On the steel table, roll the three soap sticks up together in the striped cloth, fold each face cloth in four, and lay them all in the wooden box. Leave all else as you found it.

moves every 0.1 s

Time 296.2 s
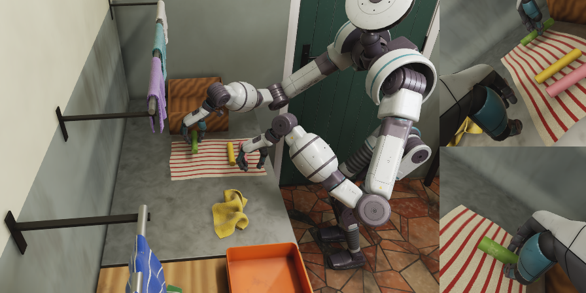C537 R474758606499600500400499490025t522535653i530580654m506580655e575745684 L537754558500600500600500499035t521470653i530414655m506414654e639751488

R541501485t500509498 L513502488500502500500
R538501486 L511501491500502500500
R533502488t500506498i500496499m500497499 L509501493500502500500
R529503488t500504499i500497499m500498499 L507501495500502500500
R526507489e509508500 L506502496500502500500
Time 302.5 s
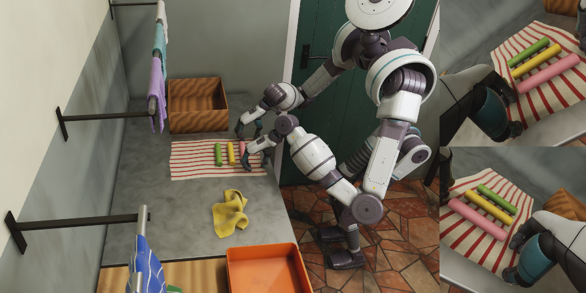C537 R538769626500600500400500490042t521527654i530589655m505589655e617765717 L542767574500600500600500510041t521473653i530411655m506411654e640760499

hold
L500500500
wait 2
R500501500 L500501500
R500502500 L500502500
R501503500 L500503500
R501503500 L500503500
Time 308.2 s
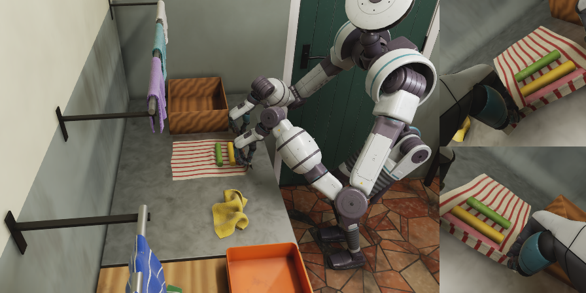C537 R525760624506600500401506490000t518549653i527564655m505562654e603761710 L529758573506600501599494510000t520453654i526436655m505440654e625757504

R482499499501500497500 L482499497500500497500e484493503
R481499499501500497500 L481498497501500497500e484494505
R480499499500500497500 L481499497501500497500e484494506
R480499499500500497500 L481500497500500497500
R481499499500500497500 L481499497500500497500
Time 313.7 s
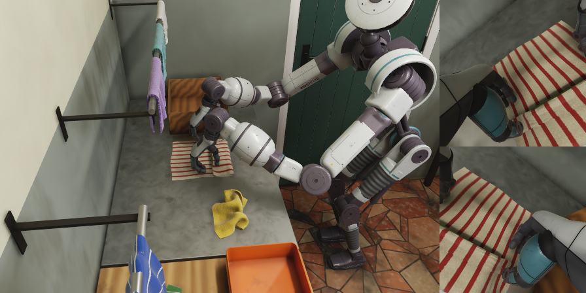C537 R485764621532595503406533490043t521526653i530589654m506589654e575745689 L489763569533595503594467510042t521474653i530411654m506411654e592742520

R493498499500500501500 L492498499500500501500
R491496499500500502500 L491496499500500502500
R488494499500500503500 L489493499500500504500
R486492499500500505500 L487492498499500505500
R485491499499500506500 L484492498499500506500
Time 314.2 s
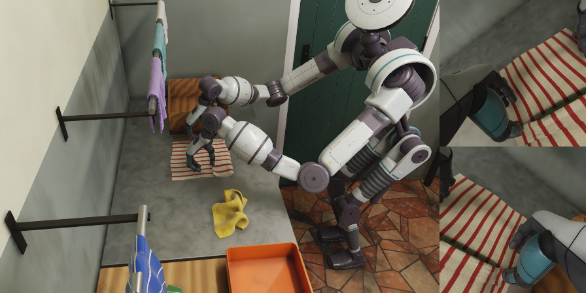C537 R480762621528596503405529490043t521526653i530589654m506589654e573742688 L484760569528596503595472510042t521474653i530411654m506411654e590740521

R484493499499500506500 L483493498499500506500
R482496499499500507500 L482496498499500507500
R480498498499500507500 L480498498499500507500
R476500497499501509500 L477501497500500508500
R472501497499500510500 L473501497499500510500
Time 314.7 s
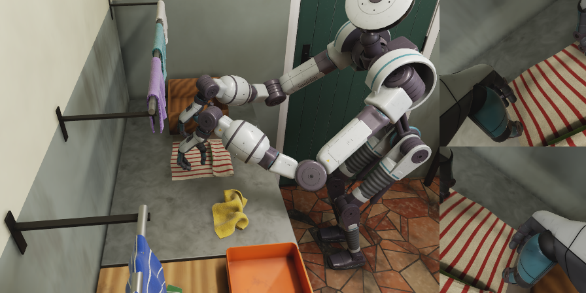C537 R469759620516599501402516490043t521526653i530589654m506589654e571740687 L473758568516599502598484510042t521474653i530411654m506411654e588738522

R471503497499500511500 L472503497499500511500e498498500
R472502497499500510500 L472504497499500511500
R477504498499500508500e498498500 L477505497499500508500
R483504498499500506500 L483505498499500506500
R490506499500500504500 L489505500
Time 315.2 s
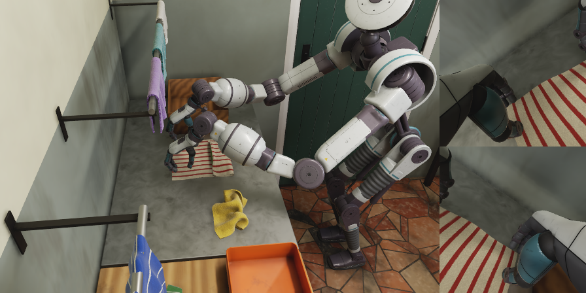C537 R455761618502600500401502490043t521526653i530589654m506589654e569739686 L459760566501600500599499510042t521474653i530411654m506411654e586737523

R494507499 L494507500
R497510499 L497509500
R498510500 L498511499
R499510500 L498510499
R499509500 L499507500
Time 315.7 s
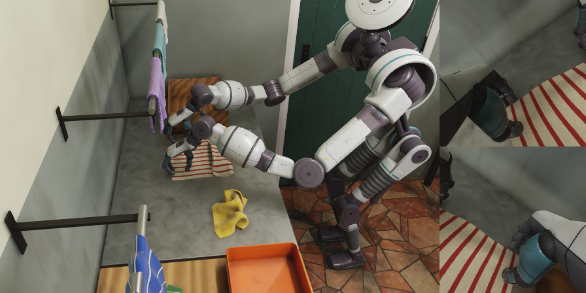C537 R453765618500600500401500490043t521526653i530589654m506589654e570740685 L457764566500600500600500510042t521474653i530411654m506411654e586738525

L499505501
hold
R500509501
hold
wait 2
L497502500
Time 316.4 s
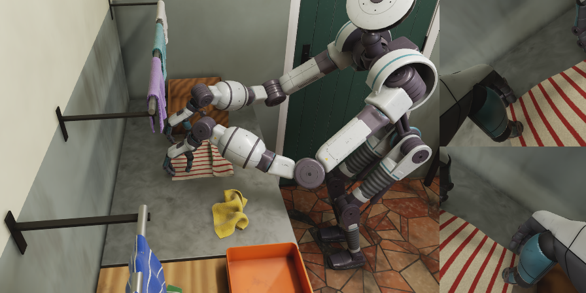C537 R453765618499600500401499490043t521526653i530589654m506589654e570740684 L457765566500600500600500510042t521474653i530411654m506411654e587739525

L496503500
L496502501
hold
hold
hold
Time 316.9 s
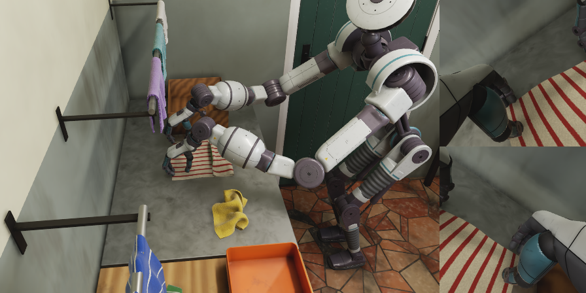C537 R453765618499600500401499490043t521526653i530589654m506589654e570740685 L457765566500600500600500510042t521474653i530411654m506411654e586738525

R500508501e498496507
Re494488518
Re490480524
R498501502e489476525
Re489474523
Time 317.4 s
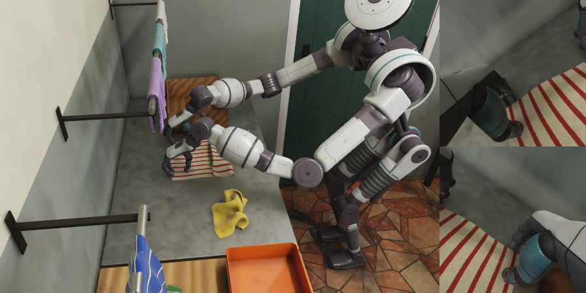C537 R453767618500600500401500490043t521526653i530589654m506589654e566733693 L456766567500600500600500510042t521474653i530411654m506411654e586738525

Re489475521
Re489474519
Re490473518
Re491473516
hold
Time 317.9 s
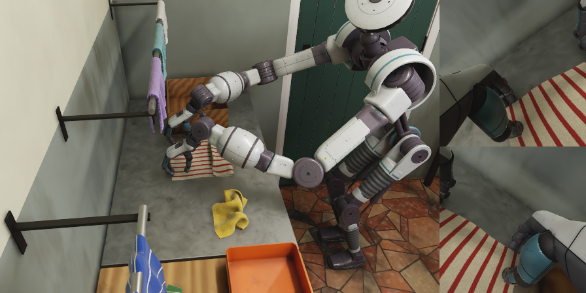C537 R453767618500600500401500490043t521526653i530589654m506589654e560719702 L456765566500600500600500510042t521474653i530411654m506411654e586738525

Re498493504
hold
hold
hold
R500502500 L500502500
R500503500 L500503500
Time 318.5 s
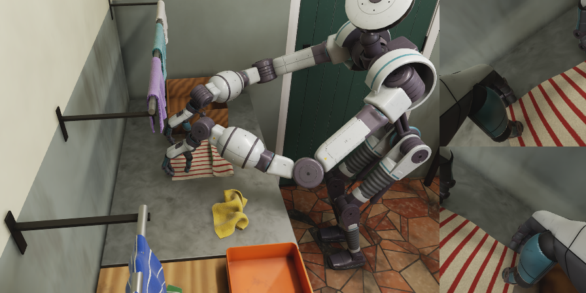C537 R453767618500600500401500490043t521526653i530589654m506589654e560717703 L456766566500600500600500510042t521474653i530411654m506411654e586738525

R500504500 L501505500
R500505500500500501500 L501505500500500501500
R501506500 L500506500
R501505500 L500505500
R500504500 L501504500
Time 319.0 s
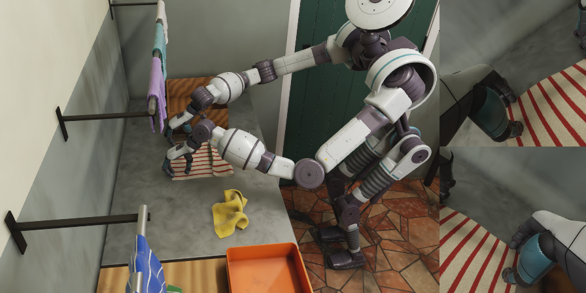C537 R453769618499600500401499490043t521526653i530589654m506589654e560718703 L456768566499600500599501510042t521474653i530411654m506411654e587739525

R500504500 L501505500i500500501
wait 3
Li501499500
hold
R499501500
hold
R499501500
hold
hold
R499502500
L500504500
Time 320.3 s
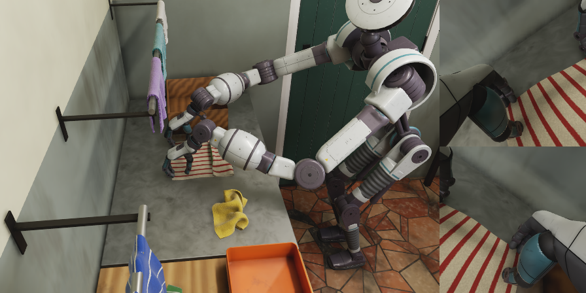C537 R453770618499600500401499490043t521526653i530589654m506589654e561719703 L457768566498600500599502510042t521473653i530411655m506411654e588740525

R499503500
hold
R499503500
Rt500501500 Lm500499501
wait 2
Rt500504500i500498500m500497500 L500504500t500497500i500503500m500503500
Rt500505500i500496500m500495500 Lt500495500i500505500m500505500
Lm500505500
Rt500505500i500496500m500495500 Lt500496500i500505500m500505500
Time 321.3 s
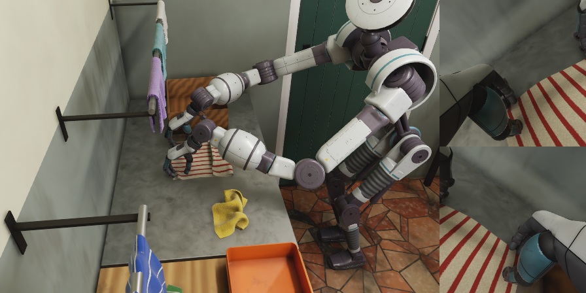C537 R453770618500600500401500490036t521529653i530586654m506585654e561719703 L457768566498600500599502510034t522470653i530415654m506415655e588740525

Rt500505500i500496500m500495500 Lt500496500i500505500m500505500
Rt500505500i500496500m500495500 L500504500t500496500i500505500m500505500
Rt500506499i500496500m500495500 Lt500496500i500505500m500505500
Rt500506499i500496500m500495500 Lt500496500i500504500m500505500
Rt500506500i500496500m500495500 Lt500495500i500504500m500505500
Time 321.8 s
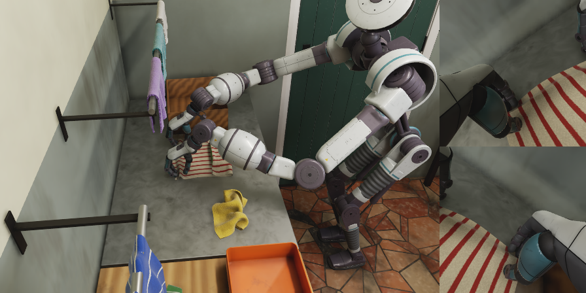C537 R453770618500600500401500490024t521534653i530580654m506577654e561719703 L457768566499600500599501510022t522465653i530422654m506423654e588740525

Ri500496500m500495500 Lt500495500i500504500m500505500
Rt500505500i500496500m500495500 Lt500495500i500504500m500505500
R499504501t500507499i500496500m500495500 Lt500494500i500504500m500505500
Rt500507499i500496500m500495500 Lt500494499i500504500m500505500
Rt500507499i500496500m500495500 Lt500493499i500504500m500505500
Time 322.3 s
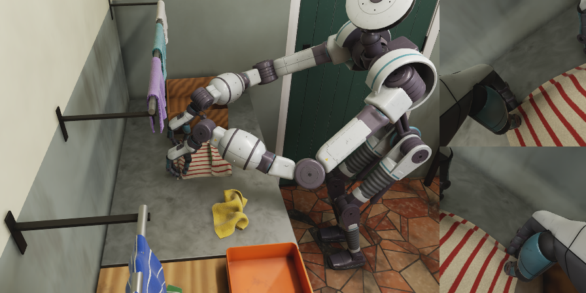C537 R453770618500600500401500490012t521539653i530574654m506569655e561719703 L457768566499600500599501510009t522460654i530429654m506431655e587739525

Ri500496500m500495500 Lt500493499i500504500m500505500
Rt500505500i500496500m500495500 Li500504500m500505500
Rt500505500i500496500m500495500 Lt499496500i500504500m500505500
Rt500505500i500495500m500496500 Lt499496500i500504500
Rt500506500i500495500 Lt499495500i500504500
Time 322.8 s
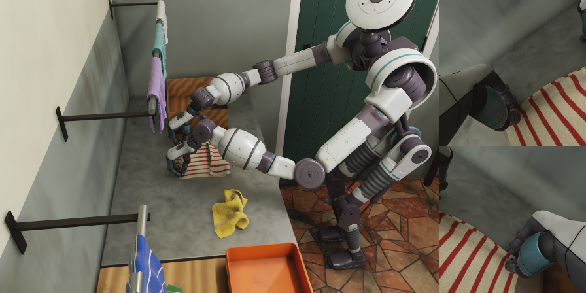C537 R453770618499600500401499490000t522544654i530567655m506562655e561719703 L457768566499600500599501510000t522454654i530435655m506439655e587740525

R499504500t500507500i500495500 Lt499499500i500505500
Rt500508499i500495499 Lt500490497i500506498m500504499
Rt500510499i500495499 Lt501480493i499512495m500506497
Rt500511497i500494498m500498499 Lt503472490i499517493m501508496
Rt502520493i499488495m501495497 Li499516493m501507496
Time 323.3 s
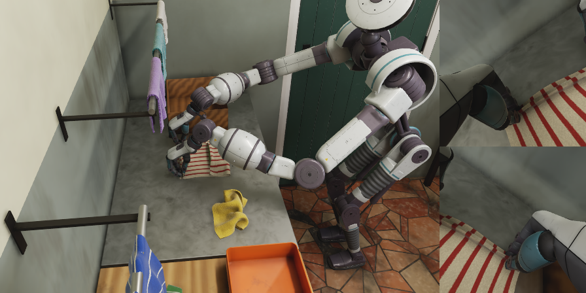C537 R453770618500600500401500490000t521546655i530565656m506561655e561719703 L457768566499600500599501510000t522454654i530437655m506441654e587739525

Rt503529489i498482493m501492496 L500504499500500500500
Rt503530488i498481492m501492496
Lt502474490
R500504502 L500504499
R501504502 L501504499
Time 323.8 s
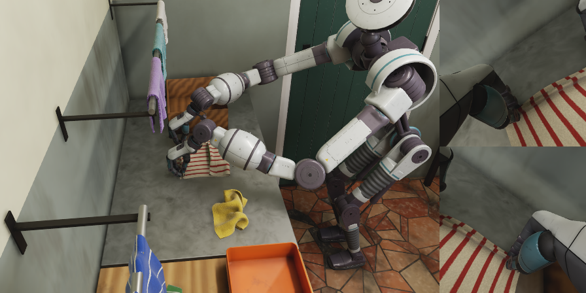C537 R453770618499600500401499490000t520547655i525565655m506560654e561719703 L457768566499600500599501510000t522452654i531435655m506440654e588740525

R502504502 L502504500
L503504500
R502504501 L503504500
R503504501500500500500 L503504499
R503504501 L503504499
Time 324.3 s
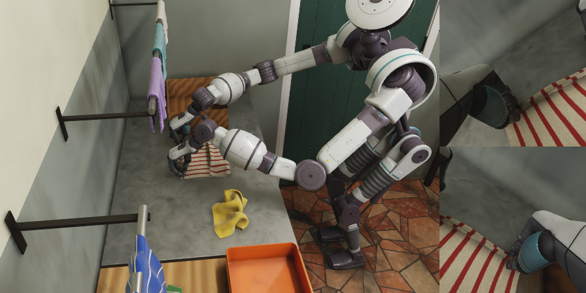C537 R454770618499600500401499490000t520547654i525565655m506560654e561719704 L458768567498600500599502510000t522452654i531435655m506440654e589741525

R503504501
L502504500
R502504501 L502504500
R502504501 L503504500
R502504501
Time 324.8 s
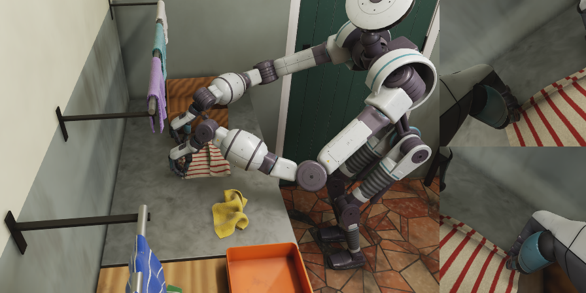C537 R455770618499600500401499490000t520547655i525565655m506560654e562720705 L459768567498600500599502510000t522452654i531435655m506440654e589741524

R502504501
L501504500
hold
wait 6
R500502501 L500502500
R501499501 L500500500
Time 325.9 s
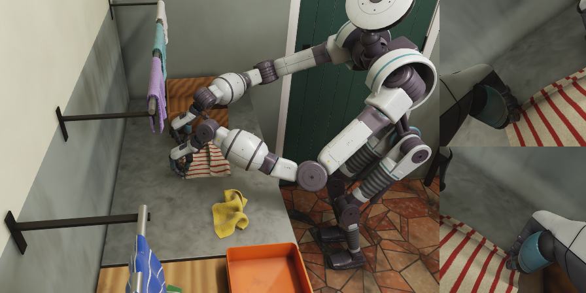C537 R456770618499600500401499490000t520547655i525565655m506560654e562720705 L460768567499600500599501510000t522452654i531435655m506440654e590741524

R501495501500500501500 L501496500500500500500
R501490501 L501492500500500501500
R502487501500500501500 L502488500
R503485501500500501500 L503487500500500501500
R504486501500500502500e499494507 L503487500500500502500
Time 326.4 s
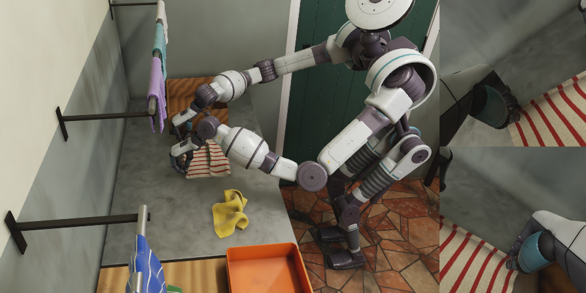C537 R457765618497600500401497490000t520547655i525565655m506560654e562719707 L461763567497600500599503510000t522452654i531435655m506440654e590741523

R506486501500500502500 L505487500499500502500
R510484501500500503500 L509484501499500502500
R514481502500500503500 L514481501499500503500e507501489
R518482502500500503500 L518482501500500504500e510503487
R519483502499500503500 L519483502500500504500
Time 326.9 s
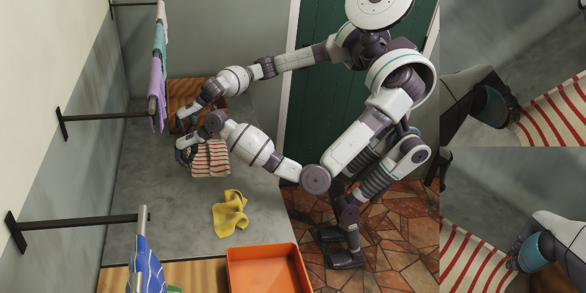C537 R463756619492600499401492490000t520547655i525565655m506560654e563717713 L466754567491600499599509510000t522452654i531435655m506440654e593742518

R519488502499500503500 L518487502500500503500
R518490502500500503500 L518491502499500502500
R518493502500500503500 L518493502499500502500
R518493502500500503500e507500513 L519493502500500503500
R519495502500500502500e506499512 L519494502500500503500
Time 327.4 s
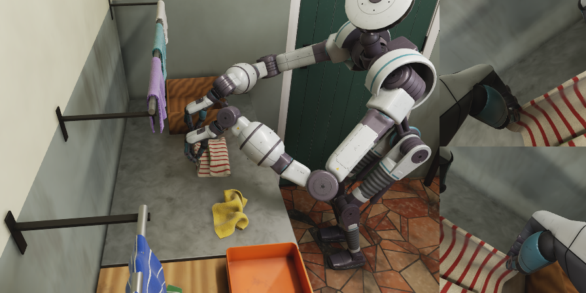C537 R472750620485599498402485490000t520547655i525565655m506560654e568718720 L476749568485599499598515510000t522452654i531435655m506440654e599745514

R517495502500500502500 L517494502
R514497501 L513497501500500501500
R509498501500500501500 L509498501
R505500501
L501500500499500500500
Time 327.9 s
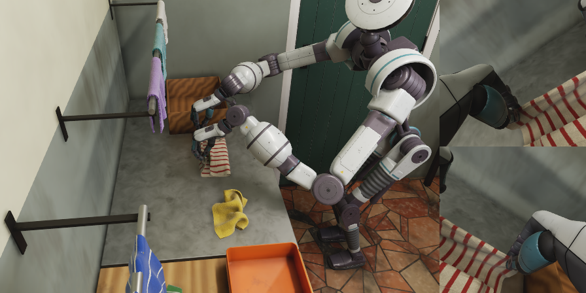C537 R479748620482598498402482490000t520547655i525565655m506560654e570719724 L482747569483598499598517510000t522452654i531435655m506440654e603747512

hold
hold
hold
hold
R500499500 L501500499
L503499499
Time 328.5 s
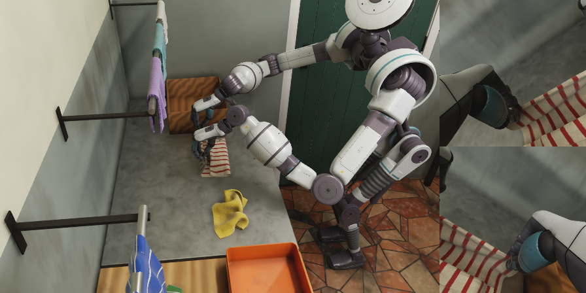C537 R479748620483598498402483490000t520547655i525565655m506560654e570719724 L482747569483598498598517510000t522452654i531435655m506440654e603747512

hold
hold
hold
hold
Re504510497
Re508522491
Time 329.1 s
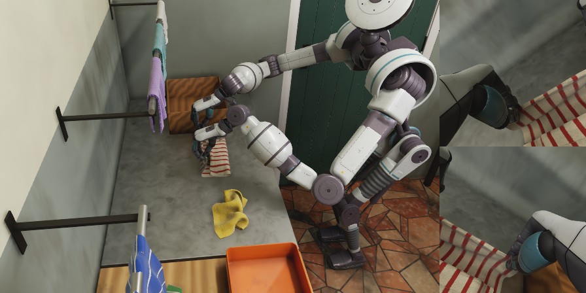C537 R479748620483598498402483490000t520547655i525565655m506560654e570720723 L483747569483598498598517510000t522452654i531435655m506440654e603747512

Re510528487
Re511528485
Re512528483
Re512528481
R501501501e509522485
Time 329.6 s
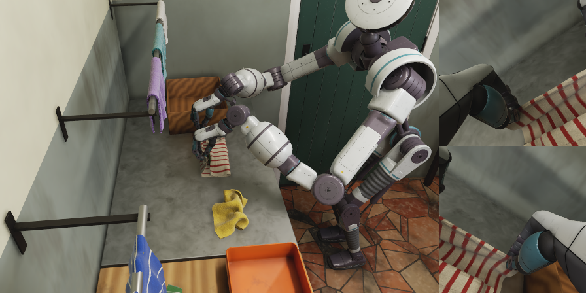C537 R479748620483599498402483490000t520547655i525565655m506560654e576735715 L483747569483598498598517510000t522452654i531435655m506440654e604747512

Re505511493
R500500500
hold
hold
hold
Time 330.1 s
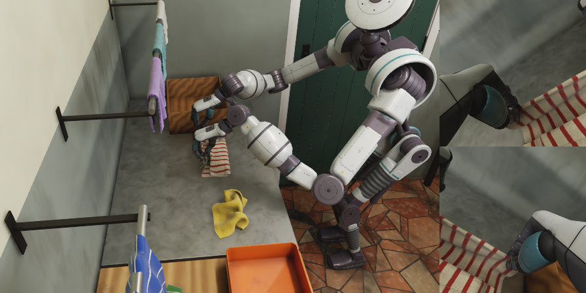C537 R479748620483598498402483490000t520547655i525565655m506560654e577738713 L483747569483598498598517510000t522452654i531435655m506440654e604747512

R505500501500500501500 L505501500500500501500
R511501502500500502500 L511501501500500502500
R516503502500500503500 L516502502500500503500
R519503502500500503500 L519502502500500503500
R522505502499500503500 L522505502499500504500
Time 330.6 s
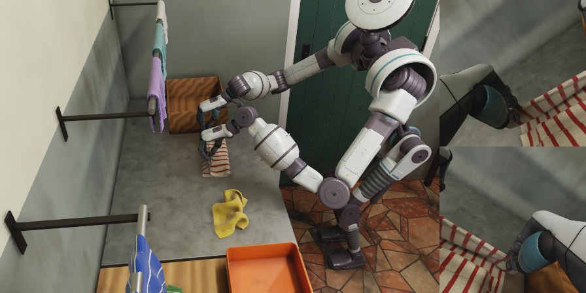C537 R486749621478598498403478491000t520547655i525565655m506560654e581740716 L490748569478598498597522510000t522452654i531435655m506440654e609750510

R522505503499500504500 L522505502499501504500e520508489
R521506502500500504500 L521506502499500504500e520507489
R520506502500500504500 L520506502500500503500
R519508502500500503500 L519509502500500503500
R519511502500500503500 L519511502500500503500
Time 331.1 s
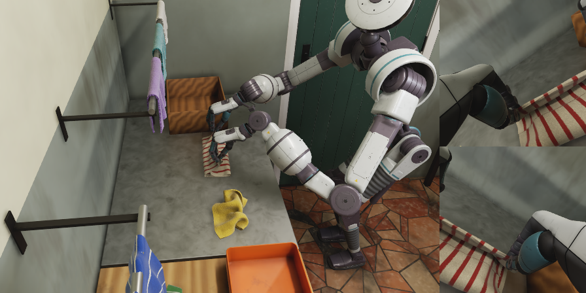C537 R496753622472596497405471491000t520547655i525565655m506560654e590745722 L500751571471596497595529510000t522452654i531435655m506440654e620755505

R518511502500500504500e516506511 L518512502499500504500
R518512502500500504500e516506512 L518512501499500504500
R516510502500500503500 L516511501499500504500
R515510501500500503500 L514509501499500503500
R512507502500500503500 L512507501500500503500
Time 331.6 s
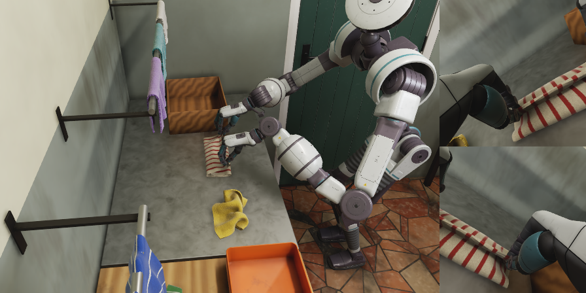C537 R505758623465594497407465491000t520547655i525565655m506560654e598749726 L509756571465594496593535510000t522452654i531435655m506440654e631759503

R512507502500500503500 L513507502500500502500
R512506502499500503500 L512506501500500502500
R512506501 L511506501499500503500
R510505501500500502500 L510505501
R508505501500500502500 L509505500500500502500
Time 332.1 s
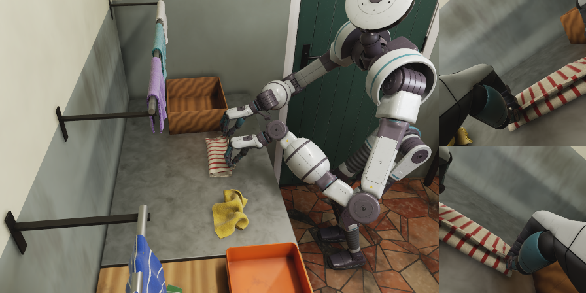C537 R511761624461592496408461491000t520547655i525565655m506560654e604751729 L515759572461592496591539509000t522452654i531435655m506440654e639762502

R506504501500500502500 L506503500
R504502500 L505503500500500501500
R502501500
hold
hold
hold
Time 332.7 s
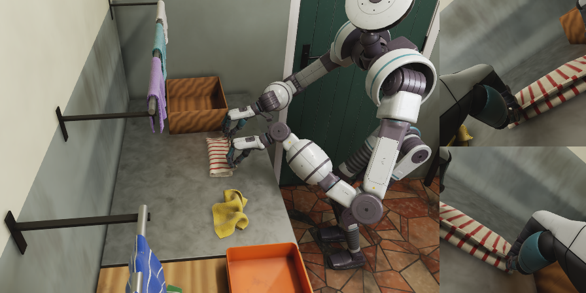C537 R512762624460591496409459491000t520547655i525565655m506560654e606752730 L516760572460591496591541509000t522452654i531435655m506440654e642762501

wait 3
R502501501 L502501500
R504503501 L503503500e501498497
R506505501500500499500 L505504501500500499500
R506505501 L507505501
R507506501500500499500e502498504 L508506501500500499500
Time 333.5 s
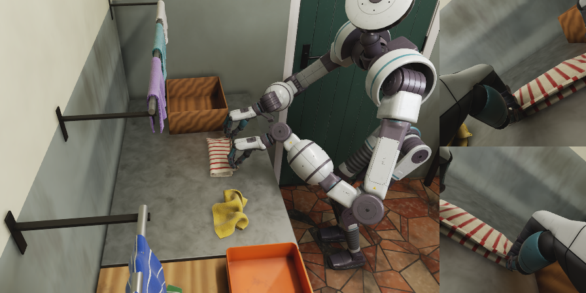C537 R514763624460592496409460491000t520547655i525565655m506560654e608753730 L518762572460592496591540510000t522452654i531435655m506440654e643762500

R508506501e502498504 L508507500500500499500
R508506501501500499500e504500503 L508506500500500498500
R507506501501500498500 L507506500
R505504501 L505504500
R504503501 L504504500
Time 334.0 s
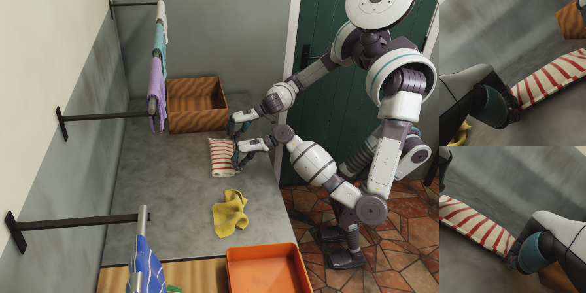C537 R518766624462593497408462491000t520547655i525565655m506560654e609753732 L522765573462592496592538510000t522452654i531435655m506440654e646762500

hold
L501500500
R500500500
L500500500
Rt504530489 Lt502475490
Rt503519493i504490496m500501498 Lt501485494i498508496m500499498
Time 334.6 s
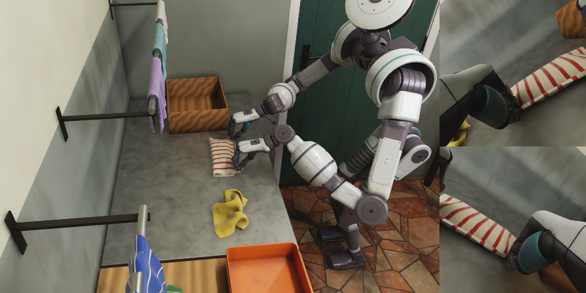C537 R519767625462593497408462491000t520547655i526565655m506560654e610753732 L522765573462592496592538510000t522452654i531435655m506440654e646763500

R501500500t502499497i503507499m499516501 L501500500t500504498i499491499m500484500
R502500500t501484499i502518500m500522500 L502500500t499518500i499480500m500478501
R502500500t500480500i501520500m500517501 L502500500t500521501i500480500m500482501
R502499500t500484500i501516500m500512500 L502500500t500515501m500487500
R502500500t500495500i501506500 L502500500t500505500
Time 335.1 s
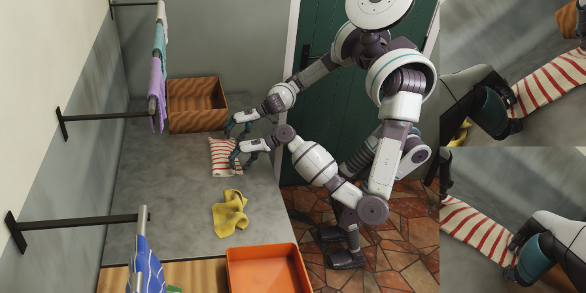C537 R519766625462593497408462491035t521529653i530586655m506584655e610753732 L523765573462592496592538510035t521470653i530414655m506416654e647763500

R502500500i500501500 L502500500i500499500
R502500500 L502500500m500499500
R502499500 L502499500
R501498501 L502497501
R500493501500500499500 L501492501
